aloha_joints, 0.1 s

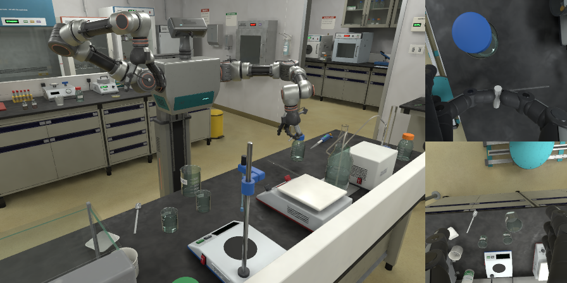R joints 14 121 13 119 -50 98 121, 308 -373 440, 0 0 -100, 0 100 0, 126, tips 0 -75 145, 23 74 147, 0 74 147, -23 74 147. L joints 95 38 -103 85 -94 88 30, 591 256 145, 3 20 -98, 96 -28 -3, 4, tips 0 14 129, 23 -84 142, 0 -9 131, -23 -85 141. Torso joints 692. Base. Camera 1372 -885 653, -72 58 -37, 63 78 0
[1.666, 0.661, -1.793, 1.479, -1.641, 1.540, 0.531, 0.04, 0.000, 0.014, 0.129, 0.023, -0.084, 0.142, 0.000, -0.009, 0.131, -0.023, -0.085, 0.141, 0.243, 2.105, 0.234, 2.073, -0.868, 1.707, 2.121, 1.00, 0.000, -0.075, 0.145, 0.023, 0.074, 0.147, 0.000, 0.074, 0.147, -0.023, 0.074, 0.147, 0.692, 0.000, 0.000, 0.000]

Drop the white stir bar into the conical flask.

[1.698, 0.722, -1.814, 1.443, -1.686, 1.573, 0.449, 0.00, 0.000, 0.011, 0.127, 0.023, -0.084, 0.142, 0.000, -0.004, 0.127, -0.023, -0.084, 0.142, 0.242, 2.105, 0.234, 2.074, -0.869, 1.707, 2.121, 1.00, 0.000, -0.075, 0.145, 0.023, 0.074, 0.147, 0.000, 0.074, 0.147, -0.023, 0.074, 0.147, 0.692, 0.000, 0.000, 0.000]
